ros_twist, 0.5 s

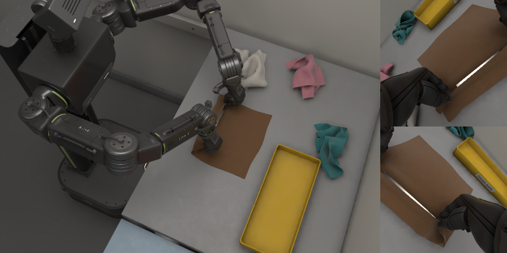R 528 19 879, -42 0 -91, 91 -2 -42, 0, tips 10 35 105, 19 42 105, 6 45 106, -8 36 47, -18 35 43. L 532 210 877, -42 1 -91, -91 2 42, 0, tips 12 -32 105, 20 -41 105, 6 -43 106, -8 -36 47, -18 -35 43. Base. Camera 739 -562 2172, -20 42 -88, 91 41 -1

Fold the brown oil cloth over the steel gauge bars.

right_twist: {linear: {x: 0.010, y: -0.001, z: 0.003}, angular: {x: 0.00, y: 0.00, z: 0.00}}
right_gripper: {position: 0.031}
right_thumb: {thumb_x: -0.007, thumb_y: -0.104, thumb_z: 0.032}
right_index: {index_x: 0.009, index_y: 0.071, index_z: 0.012}
right_middle: {middle_x: 0.002, middle_y: 0.063, middle_z: 0.015}
right_ring: {ring_x: 0.000, ring_y: -0.004, ring_z: 0.010}
right_little: {little_x: -0.001, little_y: -0.002, little_z: 0.008}
left_twist: {linear: {x: 0.010, y: 0.000, z: 0.003}, angular: {x: 0.00, y: 0.00, z: 0.00}}
left_gripper: {position: 0.031}
left_thumb: {thumb_x: -0.008, thumb_y: 0.096, thumb_z: 0.031}
left_index: {index_x: 0.010, index_y: -0.074, index_z: 0.014}
left_middle: {middle_x: 0.004, middle_y: -0.069, middle_z: 0.015}
left_ring: {ring_x: 0.001, ring_y: 0.003, ring_z: 0.012}
left_little: {little_x: 0.001, little_y: 0.005, little_z: 0.008}
cmd_vel: {linear: {x: 0.000, y: 0.000}, angular: {z: 0.000}}
